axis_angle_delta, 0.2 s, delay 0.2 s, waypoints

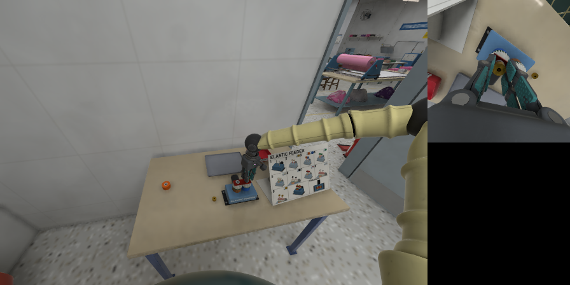R 661 -210 167, 1 -1 -100, -43 90 -1, 24. Camera 138 -4 783, 81 -3 -59, -4 -100 0

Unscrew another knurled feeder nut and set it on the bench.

position: -0.5 0.0 1.5; rotation: -0.22 0.58 -0.78 0.3; gripper: 1.2
